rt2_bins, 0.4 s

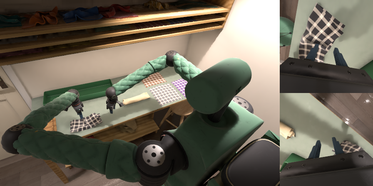R 713 152 97, 12 0 -99, -67 74 -8, 38. L 814 393 68, -10 0 -100, 98 15 -10, 50. Base. Camera -77 426 1045, 61 -41 -68, -52 -85 4

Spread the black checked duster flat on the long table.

0 126 162 124 130 125 101 167 131 129 129 124 130 76 138 128 128 128
